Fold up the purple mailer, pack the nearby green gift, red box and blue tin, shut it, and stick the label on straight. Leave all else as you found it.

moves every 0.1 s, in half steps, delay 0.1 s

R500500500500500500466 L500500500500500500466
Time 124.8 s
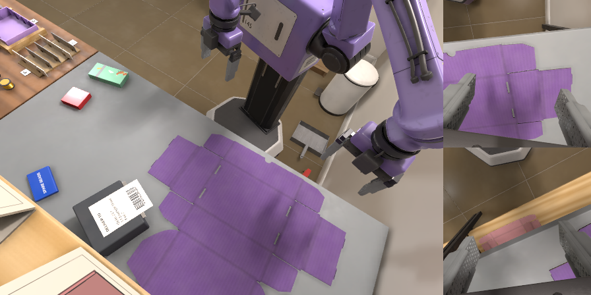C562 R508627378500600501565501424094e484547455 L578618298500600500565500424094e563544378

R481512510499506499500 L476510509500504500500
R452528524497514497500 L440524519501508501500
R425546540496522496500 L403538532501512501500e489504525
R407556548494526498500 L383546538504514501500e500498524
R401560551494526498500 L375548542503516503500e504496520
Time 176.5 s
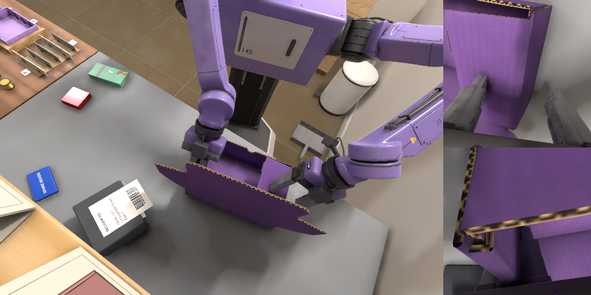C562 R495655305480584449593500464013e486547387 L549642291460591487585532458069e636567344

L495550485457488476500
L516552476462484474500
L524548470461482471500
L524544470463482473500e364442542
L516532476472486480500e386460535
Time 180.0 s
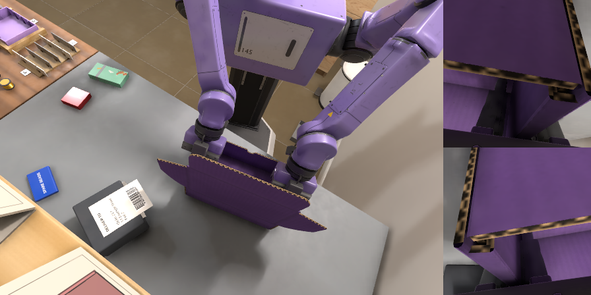C562 R495655305480584449593500464013e486547387 L548655283480584449593500463026e602551354

hold
hold
hold
R500498500
Re489502498
hold
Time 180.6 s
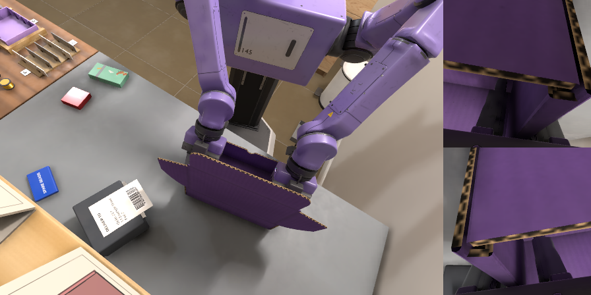C562 R495655305480584449593500464036e486547387 L549655283480584449593500463026e602551354

hold
hold
hold
R500498500 L500496500
R500490500e500490500 L500488500e504490498
R500478500e500478500 L500476500e504478498
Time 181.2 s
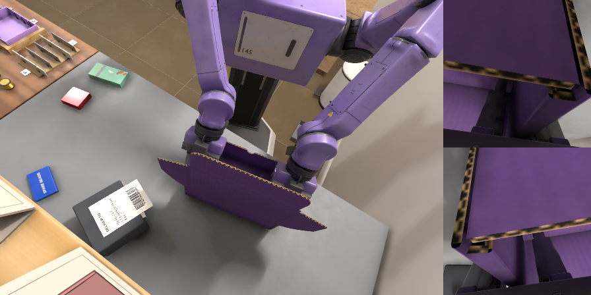C562 R495655305480584449593500464036e485547387 L548655283480584449593500463026e602550354

R500462500e501462499 L500462500e501462499
R500448500e500450500 L499450501e501450499
R500436500e496442504 L499436501e507442501
R500432500e495440506 L500432500e507440501
R500432500e495440506 L500432500e509440502
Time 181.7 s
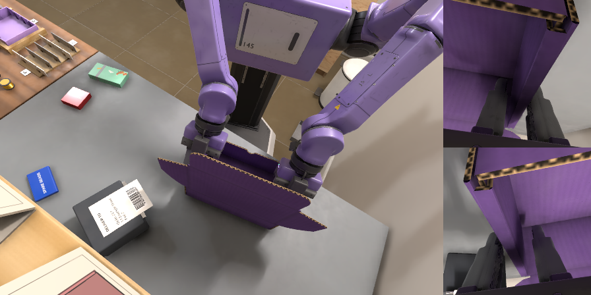C562 R495646305480584449593500464036e484538387 L548646283480584449593500463026e604542354

R500440500e499442501 L500440500e503442500
R500442500e500442500 L500442500e500442500
R500444500e500442500 L500442500e500442500
R500444500e501442499 L500444500e499442499
R500442500e500442500 L500442500e500442500
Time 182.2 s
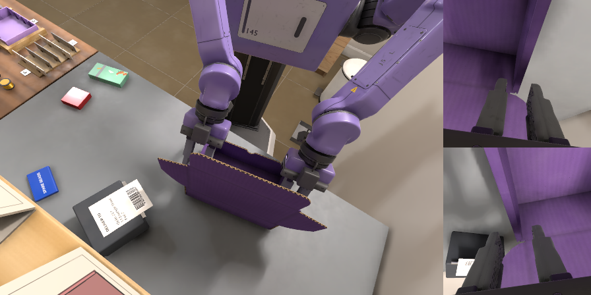C562 R495634305480584449593500464036e484527388 L548634283480584449593500463026e604530354

R500442500e500442500 L500442500e500442500
R500440500e499442501 L500440500e501442501
R500444500e500442500 L500444500e500442500
R500442500e500442500 L500442500e500442500
R500444500e501442499 L500444500e499442499
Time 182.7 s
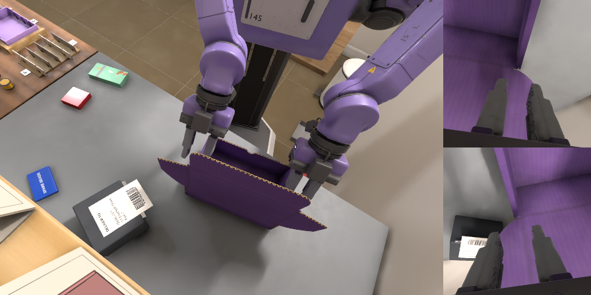C562 R495623305480584449593500464036e484516388 L548623283480584449593500463026e604519354

R500444500e501442499 L500442500e497442500
R500442500e500442500 L500442500e499442501
R500442500e500442500 L500442500e500442500
R500444500e501442499 L500444500e497442500
R500452500e507444495 L500452500e491444498
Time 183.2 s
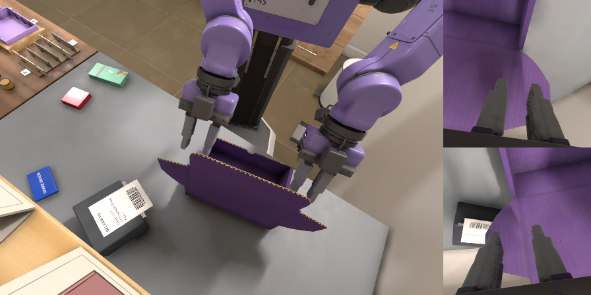C562 R495612305480584449593500464036e484505388 L548612283480584449593500463026e604508354

R500464500e508454494 L500464500e489454498
Re507472495 Le490470499
R500490500
hold
hold
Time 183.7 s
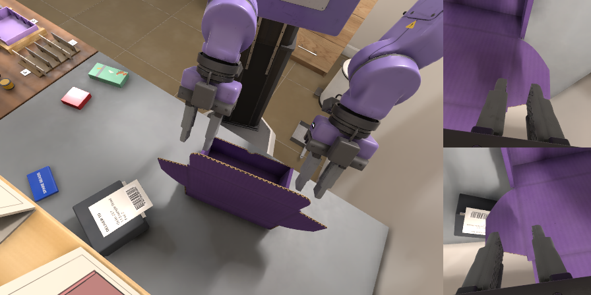C562 R495606305480584449593500464036e485499387 L548606283480584449593500463026e602502354

hold
Re470506495
Re436516488
Re405528483
Re392540480
Re390550480
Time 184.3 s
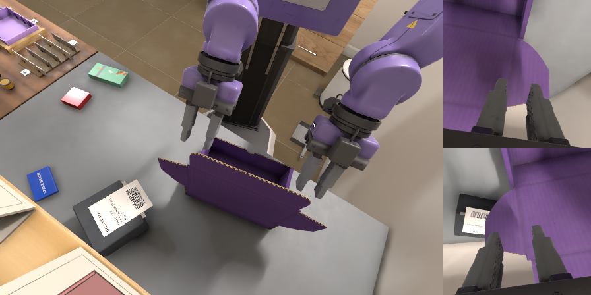C562 R495606305480584449593500464036e474502385 L549606283480584449593500463026e602502354

Re394558481
Re417552485
hold
hold
hold
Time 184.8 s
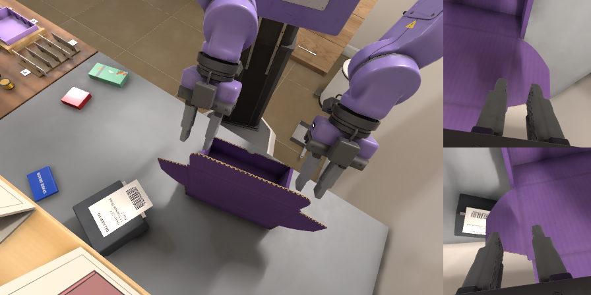C562 R495606305480584449593500464036e459511382 L548606283480584449593500463026e602502354

hold
hold
R474514530501516496540 L514496491501514499500
R446530561505530491540 L528494480503528497500
R422544588505544488540e467492535 L543490469502540494500
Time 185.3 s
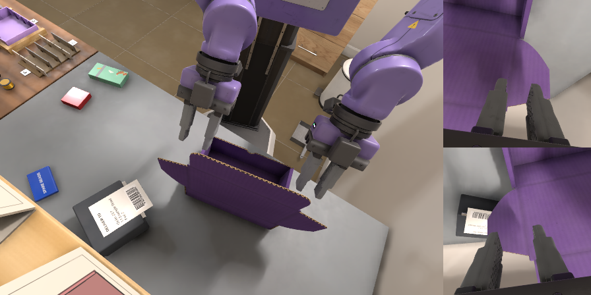C562 R492608308479584451591499459069e458510383 L550606282478584451591500459026e607503352

R417548597506548487517e460494539 L549490463502546494500
R414550600508550488500e458498538 L550490459502548494500
R413550602508550488500e459500541 L547490456502548494500
R411552603508550488500e459504541 L544490453502548494500
R411552603508552488500e456506544 L544490453502546494500
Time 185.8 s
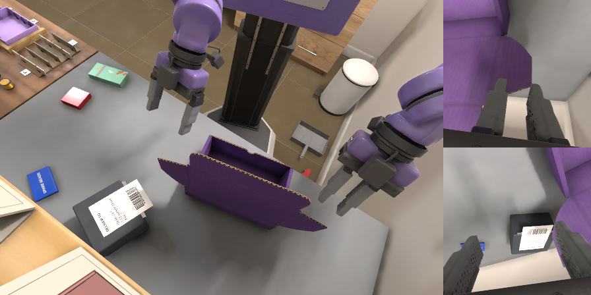C562 R476617327472588462573494432086e450510391 L559604274468586461574497433026e633518344

R413552605508552488500e455510545 L542492452502548494500
R413550605508552488500e452512548 L542492452502548494500
R413550605508550488500e452516551 L541494451502548494500
R414550603508552488500e451518555 L540494452501544496500
R414552603508550488500 L529496467501532499500
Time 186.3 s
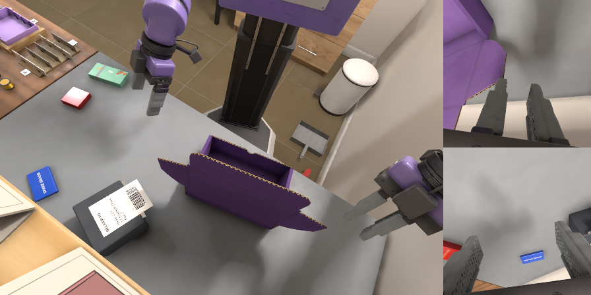C562 R459627347469592476546492411086e440512401 L567602265461588474549497413026e642532339

R414552603508552488500 L517498481501520499500
R414550603506550490500
R416550604506552490500
R416550604506550490500e468518563
R417550603508552488500e478514552
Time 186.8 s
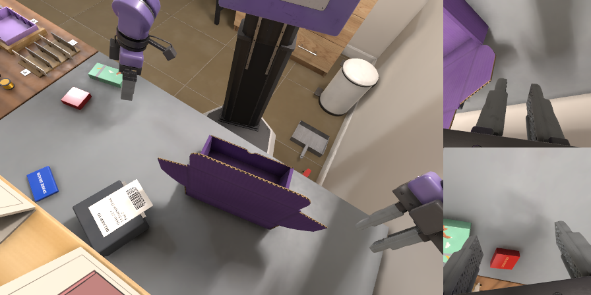C562 R442637366471595490513494401086e433516413 L569602262459589479541497409026e642535338

R417550603506550487500e496498529
R417550603506552487500e514484496
R416550602508550488500e521480473
R421546596506548490500e515490465
R441532570507536493500
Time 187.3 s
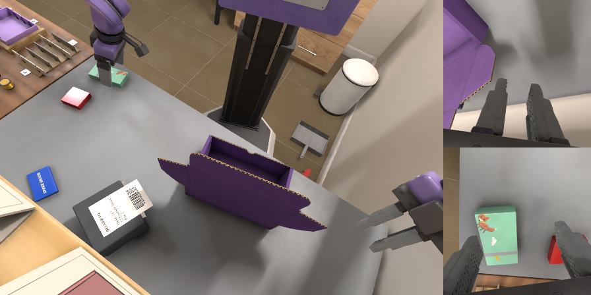C562 R427647386478598503479498402086e433515414 L569602262459589478541497409026e642535338

hold
R484506518501508499500
hold
hold
hold
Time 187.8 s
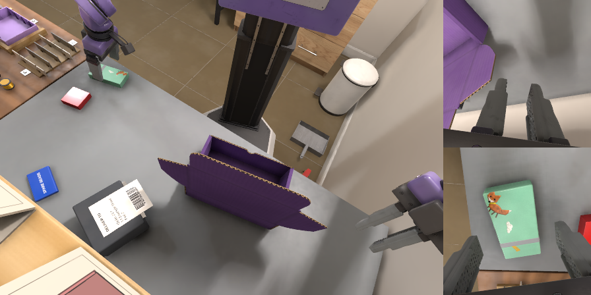C562 R422649391481598506470500405086e434515412 L569602262459589478541497409026e642534338

R496526502
R492550503
R492560506
R493552505
R496532502
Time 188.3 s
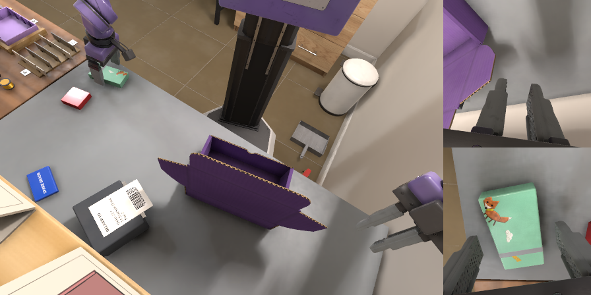C562 R421656392481598506470500404086e428522413 L569602262459589478541497409026e642534338

hold
hold
R503500500
hold
hold
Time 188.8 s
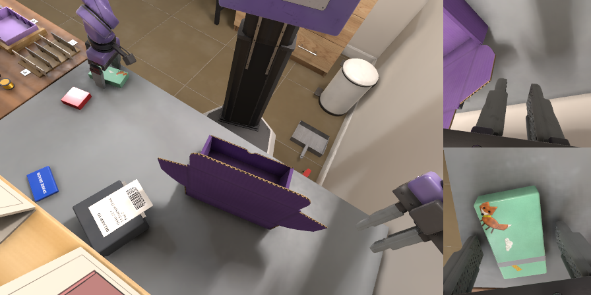C562 R421658392480598506470500404086e427524413 L569602262459589478541497409026e642534338

R500500500500500500460
R500500500500500500460
R500500500500500500460
R500500500500500500460
R500500500500500500490
R500500500500500500490
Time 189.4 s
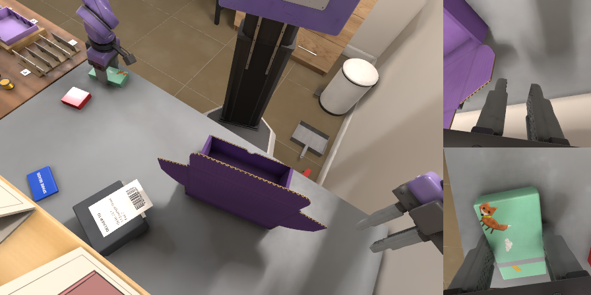C562 R421658392481598506470500404055e427524413 L569602262459589478541497409026e642534338

R500494500500500500490
R501470499
R509444492500496500500
R535436467500484500500
R564444439500470500500
R590458416500458500500e530476466
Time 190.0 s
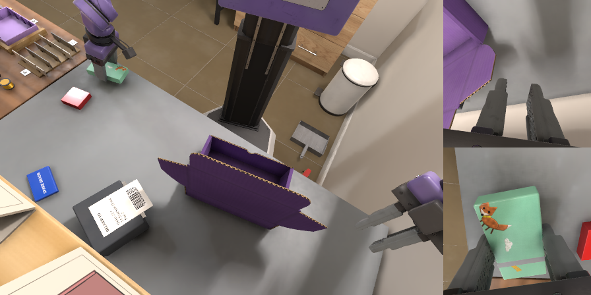C562 R425650388480598505476500403055e433516410 L569602262459589478541497409026e642534338

R599466406500452500500
R603470404500450500500
R602468403500448500500
R604468403500448500500e536490444
R606466401499448499500e538492448
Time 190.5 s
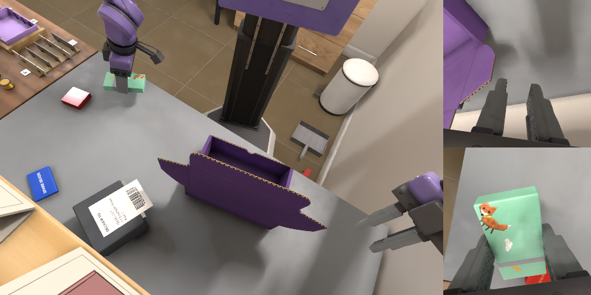C562 R444644369479598499509501400055e440513401 L569602262459589478541497409026e642534338

R606464401499450499500e538492451
R603462401499450499500e540492452
R601460400499450499500e540494455
R603460401499450499500e537498458
R603458401499450499500e534502458
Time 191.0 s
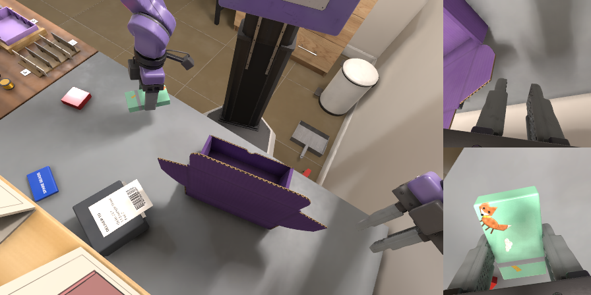C562 R464637350481598492542501409055e448512391 L569602262459589478541497409026e642534338

R603460401499450499500e533508457
R604468400499450499500e534516450
R604480400499450499500e535526443
R607494400499450499500e540536434
R607506400499450499500e544544429
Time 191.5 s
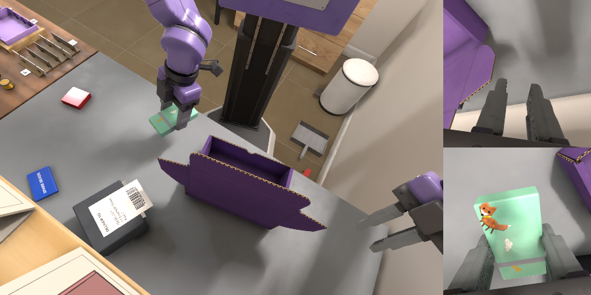C562 R484631331485598486569501428055e455515381 L569602262459589478541497409026e642534338

R607512400499448499500e547552429
R607516400499448499500e548558430
R608516398499448499500e548564433
R603516404499452499500e549564439
R576512429499466499500
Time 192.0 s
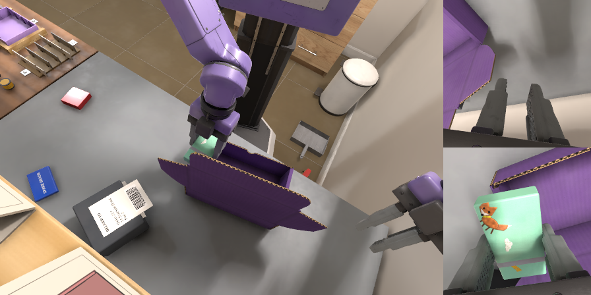C562 R505634312491598483590501455055e464526367 L569602262459589478541497409026e642534338

hold
hold
hold
hold
hold
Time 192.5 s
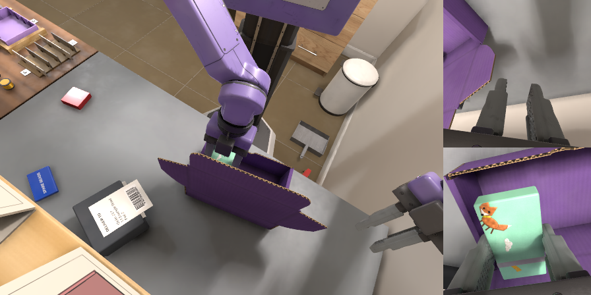C562 R511635307493598481593500463055e467530364 L569602262459589478541497409026e642534338

hold
hold
R497542497497498500500
R497584497e517548475
R497614497e525568466
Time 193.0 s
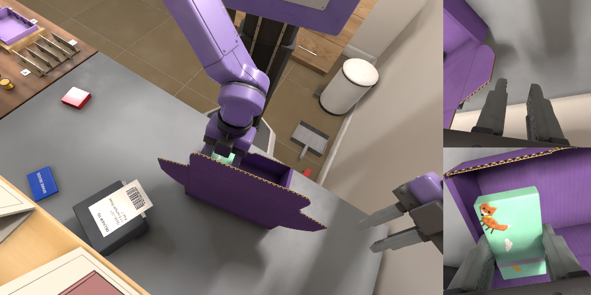C562 R510640307492598481593500463055e468532363 L569602263459589478541497409026e642534338

R500614497e525568469
R500592497e521556476
R500566500e515542484
R500538503
hold
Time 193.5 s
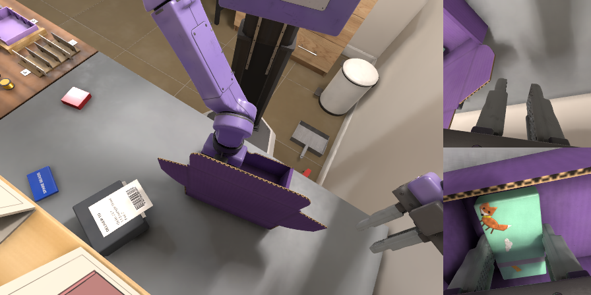C562 R511657307493598480593500464055e472543358 L569602262459589478541497409026e642534338

hold
hold
hold
R500500500500500500510
hold
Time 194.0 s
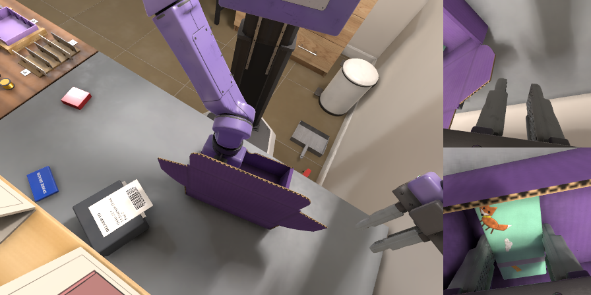C562 R510658307493598480593500464065e472543358 L569602262459589478541497409026e642534338

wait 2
R500494500
R500464500
R500428500
R500388500e478432528
R496366502e466422539
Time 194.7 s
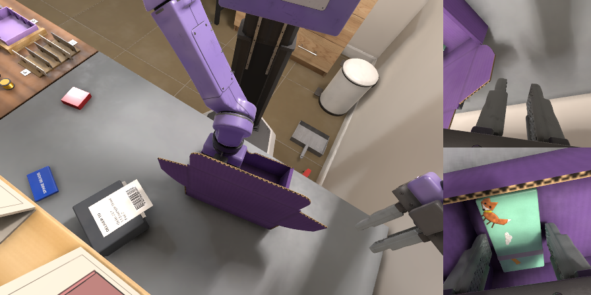C562 R510652307493598480593499464065e471537360 L569602262459589479541497409026e642534338

R472362510e448422553
R443370519e429424565
R415380527e416432578
R401388533e409442588
R388408542e405456595
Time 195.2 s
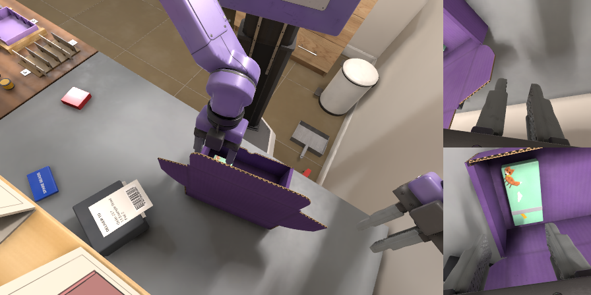C562 R502627309493598479593499464065e457523372 L569602262459589479541497409026e642534338

R379434553e403472601
R369462561e400490604
R364482567e402506608
R360492571e404518615
R360498574501500501500e408530622
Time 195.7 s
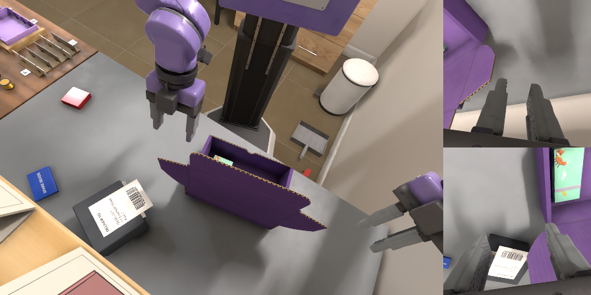C562 R478616319493598479593499464065e438520393 L569602262459589479541497409026e642535338

R362498575e413542629
R362500575e422556631
R362498575e429570638
R363500574501498501500e441588637
R382502564e451604625
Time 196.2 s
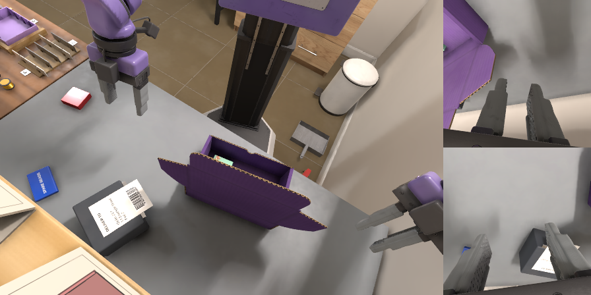C562 R451615333493598479593499464065e423531419 L569602262459589479541497409026e642534338

R404504554e461626607
R423506544e473656588
R432510538e487704572
R428536543e511722563
R418566553e531694567
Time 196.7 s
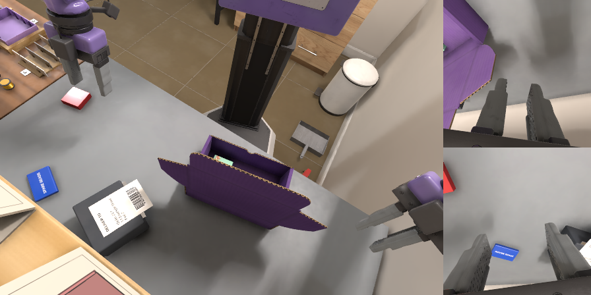C562 R433615343494598479594499465065e417564437 L569602262459589478541497409026e642535338

R406596567e543638575
R404610573e549602578
R405614574
R408614574
R410614572e556572555
